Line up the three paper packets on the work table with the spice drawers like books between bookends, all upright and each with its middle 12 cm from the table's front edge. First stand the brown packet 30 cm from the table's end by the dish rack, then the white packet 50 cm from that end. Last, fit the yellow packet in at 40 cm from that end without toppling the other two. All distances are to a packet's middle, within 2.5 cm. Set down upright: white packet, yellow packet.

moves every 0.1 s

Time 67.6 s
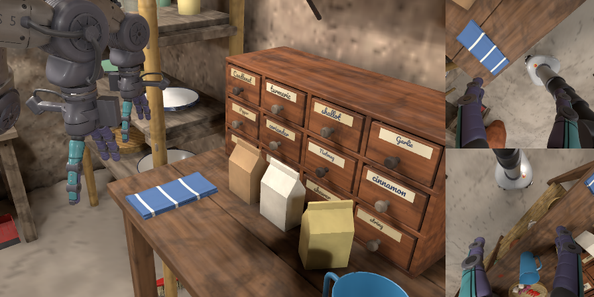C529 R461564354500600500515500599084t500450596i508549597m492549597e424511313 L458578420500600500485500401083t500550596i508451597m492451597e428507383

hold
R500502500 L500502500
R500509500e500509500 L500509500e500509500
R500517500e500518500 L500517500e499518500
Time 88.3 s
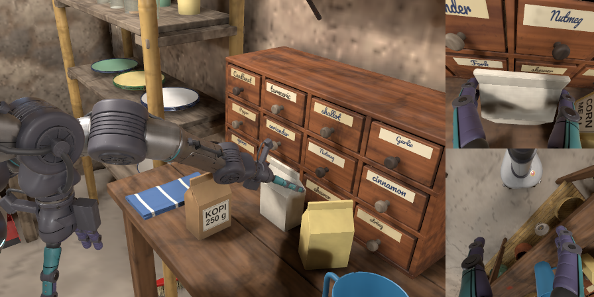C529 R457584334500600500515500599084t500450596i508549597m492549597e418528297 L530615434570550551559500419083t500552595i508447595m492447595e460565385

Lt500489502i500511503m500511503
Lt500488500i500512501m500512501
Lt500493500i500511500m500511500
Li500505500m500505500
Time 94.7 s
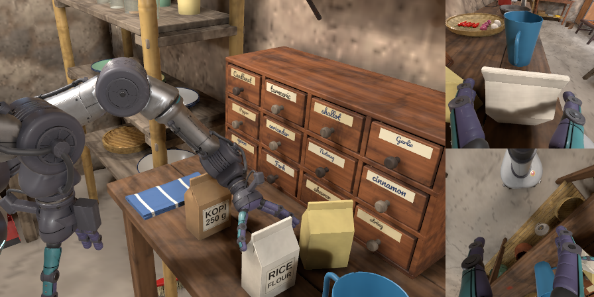C529 R457584334500600500515500599084t500450596i508549597m492549597e418528297 L519613387552548429419499441083t500557592i508444593m492443592e457556410

L492481518500493499500t500495503i500506503
L497481519500487499500t500496503i500506503m500507504
L504482518499485498500t500496502i500504502
L510483516499484497500t500497502i500504502m500505502
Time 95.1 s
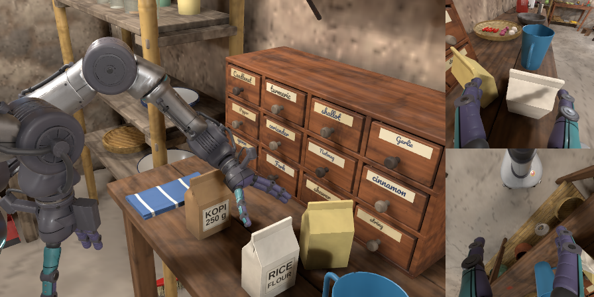C529 R457584334500600500515500599084t500450596i508549597m492549597e418528297 L519605395565546440432500427083t500552595i508450596m492449596e452548413

L513486513499483497500t500499500i500499500m500502501
L515489510499483498500t500496501i500502501m500504501
L516493507498483499500t500499500i500501500m500501500
L516495504498483500500t500498501i500502501m500502500
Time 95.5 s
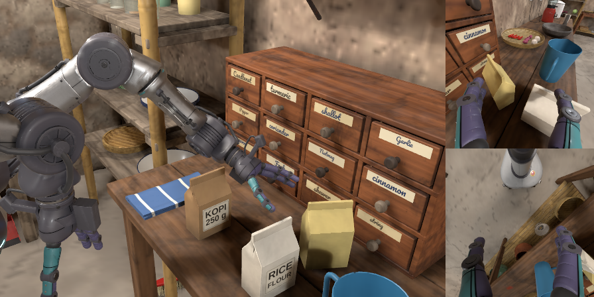C529 R457584334500600500515500599084t500450596i508549597m492549597e418528297 L526601400580543458453500412083t500549596i508452597m492453597e450545413

L515498503499483502500i500501500m500499499
L514499502499483503500m500499500
L514501500499483504500
L515503500500484505500
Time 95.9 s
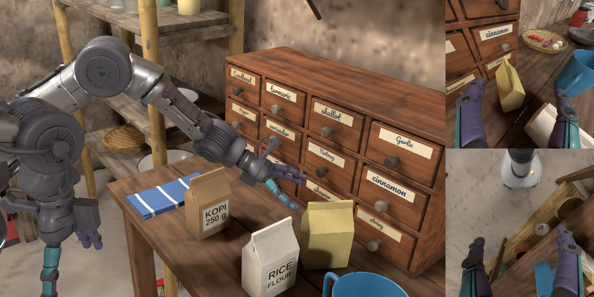C529 R457584334500600500515500599084t500450596i508549597m492549597e418528297 L533601401586547479478497403083t500549596i508452597m492452597e452546406

L516504500500484505500
L515506500500484505500
L515509500500485505500
L514511500500488504500
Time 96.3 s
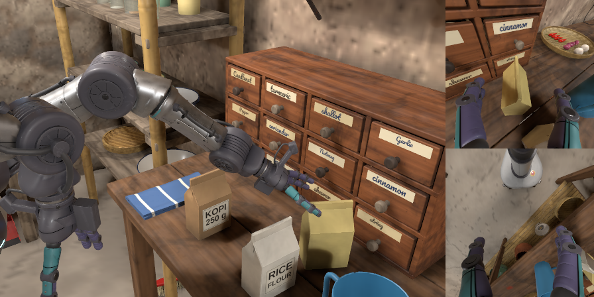C529 R457584334500600500515500599084t500450596i508549597m492549597e418528297 L539604401585553497498496400083t500549596i508452597m492452597e456551398

L508507500500493502500
L502502499
hold
hold
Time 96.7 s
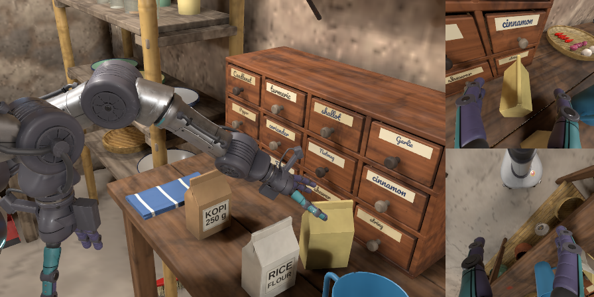C529 R457584334500600500515500599084t500450596i508549597m492549597e418528297 L541606401584554502505496400083t500549596i508452597m492452597e457554395

L504512501t500499500i500502500m500501500
L508524502t500495500i500505500m500504500
L509527502i500505500m500504500
L509525501t500496500i500505500m500504500
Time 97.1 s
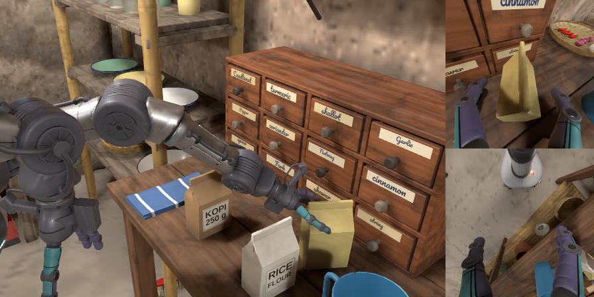C529 R457584334500600500515500599084t500450596i508549597m492549597e418528297 L544616401584554502505496400077t500544596i508457597m492456597e461561396

L508519500t500497500i500504500m500504500
L507513500500499500500t500497500m500504500
L504507500t500497500
Lt500499500i500502500m500501500
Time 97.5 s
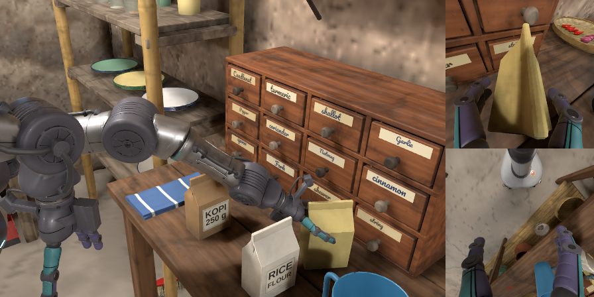C529 R457584334500600500515500599084t500450596i508549597m492549597e418528297 L546621402584554502506496400070t500541596i508460597m492460597e463569396

L500500500t500498500i500503500m500501500
Lt500499500i500501500
Lt500497500i500503500m500502500
L501500500t500499500
L501501500t500496500i500506500m500504500
Lt500493500i500508500m500507500
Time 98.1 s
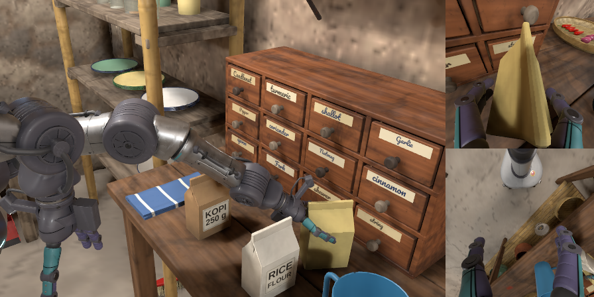C529 R457584334500600500515500599084t500450596i508549597m492549597e418528297 L547621402584554502505496400065t500539597i508463597m492462597e463570397

L500500500t500490500i500511500m500510500
Lt500491500i500511500m500510500
Lt500493500i500505500m500510500
Lt500493500i500505500m500504500
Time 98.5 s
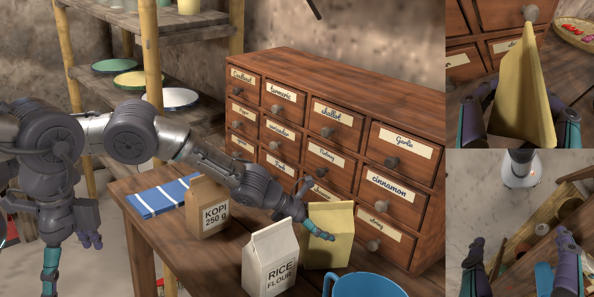C529 R457584334500600500515500599084t500450596i508549597m492549597e418528297 L547621402584554502506496400050t500532597i508471597m492469597e463570397

Lt500505500i500505500
Lm500503499
Lt500505499
Lm500504499
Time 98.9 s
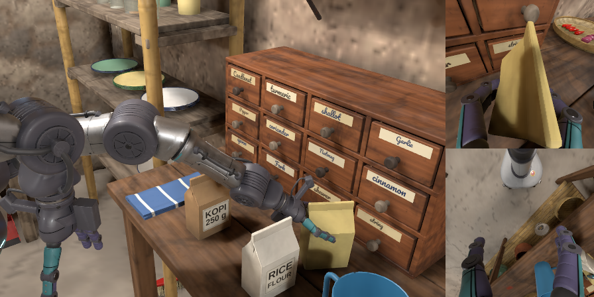C529 R457584334500600500515500599084t500450596i508549597m492549597e418528297 L547621402584554502506496400053t500536597i508473597m492470597e463570397

Li500504500m500505500
Lm500505500
Lm500505500
Lm500505500
L500499500t500495501i500501500m500501500
L499496500t500491500i500504499m500504499
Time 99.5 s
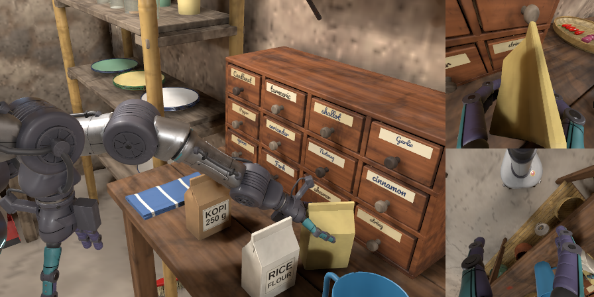C529 R457584334500600500515500599084t500450596i508549597m492549597e418528297 L547621402584554502506496400052t500537596i508475597m492472597e463570397

L498492500
L495487499t500493500
L491485499m500504500
L488486499
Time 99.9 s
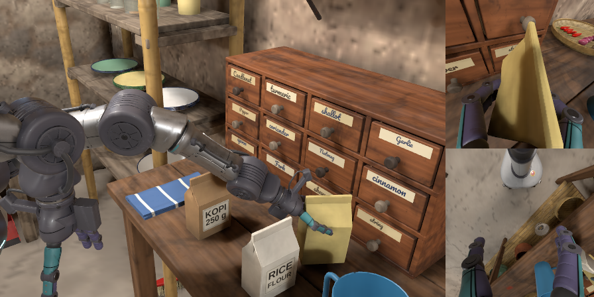C529 R457584334500600500515500599084t500450596i508549597m492549597e418528297 L545617401584554502505496400048t500533596i508474597m492472596e462565396

L487488499
L492492499t500495500
L497497500
hold
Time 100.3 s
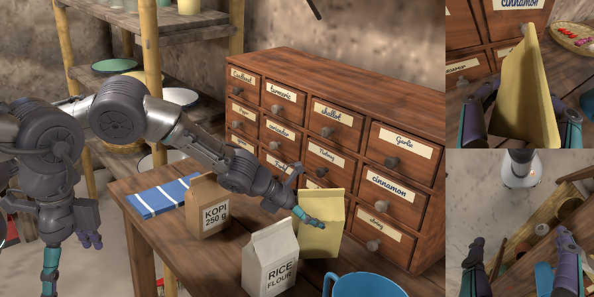C529 R457584334500600500515500599084t500450596i508549597m492549597e418528297 L542614401584554502506496400048t500532596i508474597m492472597e460559394

hold
L489499509500498500500t500495500
L479500518500496500500e494488489
L473500521500494500500e493487485
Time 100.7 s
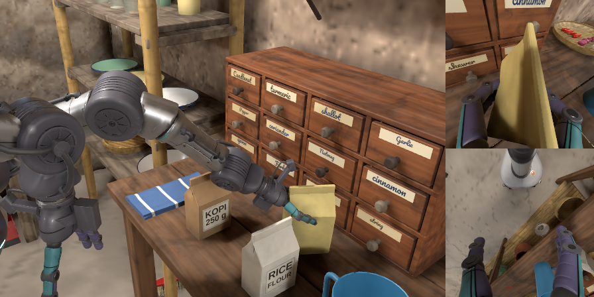C529 R457584334500600500515500599084t500450596i508549597m492549597e418528297 L537614405584554505509496400048t500532596i508474597m492472597e458557391

L470500520500492500500e492488485
L464502512500490500500e489489477
L458503502500489499500m500505500e486490471
L456504493500487499500e484491468
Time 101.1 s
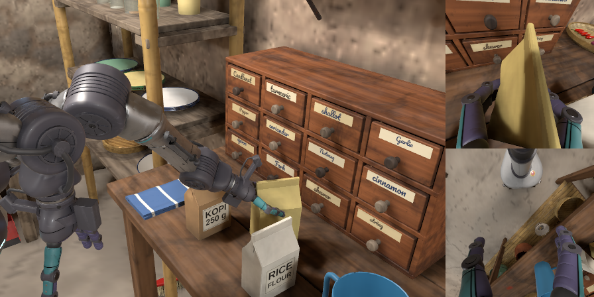C529 R457584334500600500515500599084t500450596i508549597m492549597e418528297 L524615410583554515520496402047t500532596i508474597m492472597e454552382

L457506488500485500500e482495466
L465507488501483500500e484500470
L475508490501482500500i500505499e489500482
L485506493500485500500e495500493
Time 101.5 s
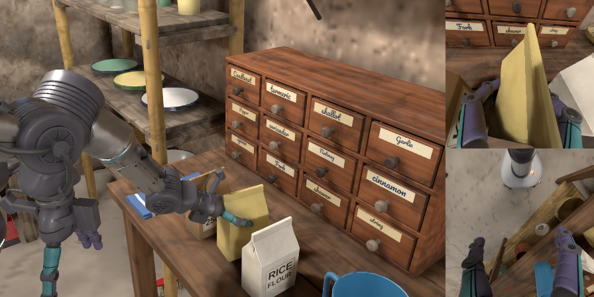C529 R457584334500600500515500599084t500450596i508549597m492549597e418528297 L506618405576553537545497411047t500532596i508474597m492472597e448550370

L493505497499488500500e499501498
L498505499500493500500e502503501
L499506500500497500500t500495500e503504502
Le502502501
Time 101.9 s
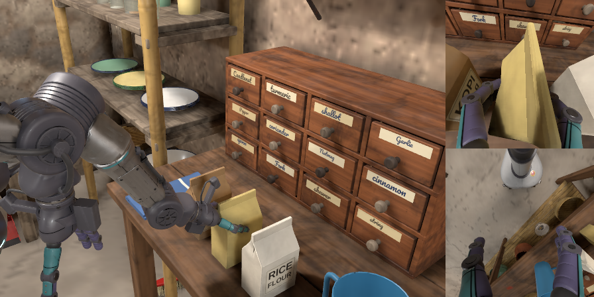C529 R457584334500600500515500599084t500450596i508549597m492549597e418528297 L504621405572553545555497417047t500532596i508475597m492472597e448551369

hold
hold
hold
L499500499t500497500i500503500m500503500
L499499499t500503501i500495501m500495501e500497503
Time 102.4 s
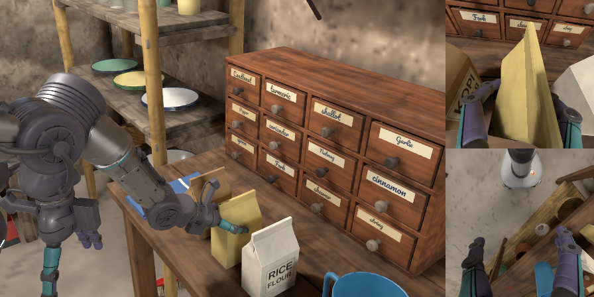C529 R457584334500600500515500599084t500450596i508549597m492549597e418528297 L504621405572553545556496417047t500532596i508475597m492472597e448551369

L499499499t500510500i500486500m500487500e501497504
Lt500512500i500484499m500486499
Li500486499m500488499
L498498499i500492499m500494499
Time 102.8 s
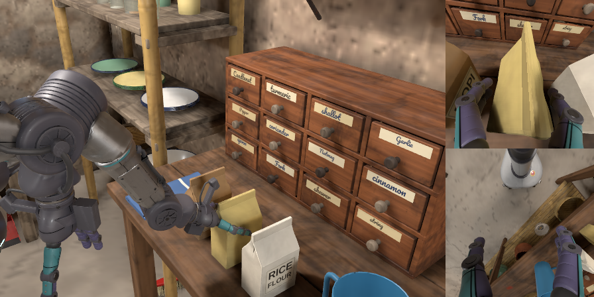C529 R457584334500600500515500599084t500450596i508549597m492549597e418528297 L504621404571553545556496417072t500542596i508460597m492459597e448551370

L489491494i500497500e491489500
L479483486e483479500
L469480478e476473498
L462481474e472473498
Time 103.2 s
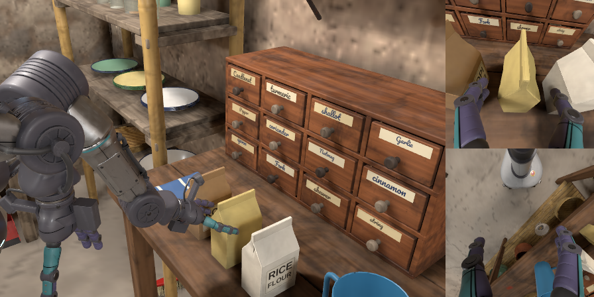C529 R457584334500600500515500599084t500450596i508549597m492549597e418528297 L496615398572553545556496417076t500544596i508457597m492457597e441543370

L461487474e476479502
L466493477e485485506
L480497487e494492505
L493500496e499498502
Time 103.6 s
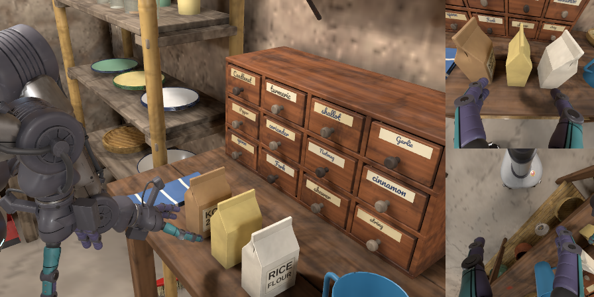C529 R457584334500600500515500599084t500450596i508549597m492549597e418528297 L482611389572553545556496417076t500544596i508457597m492457597e434536371

hold
hold
hold
hold
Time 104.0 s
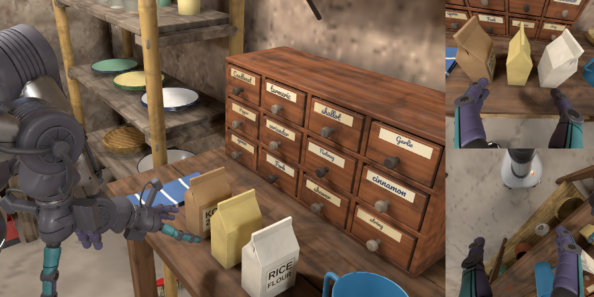C529 R457584334500600500515500599084t500450596i508549597m492549597e418528297 L482611389571553545556496417076t500544596i508457597m492457597e434536371

hold
hold
hold
hold
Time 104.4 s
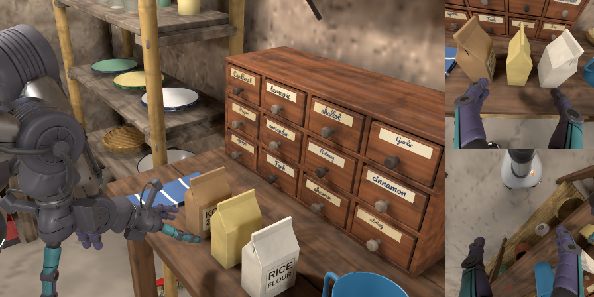C529 R457584334500600500515500599084t500450596i508549597m492549597e418528297 L482611389571553545556496417076t500544596i508457597m492457597e434536371

hold
hold
L500499500
done
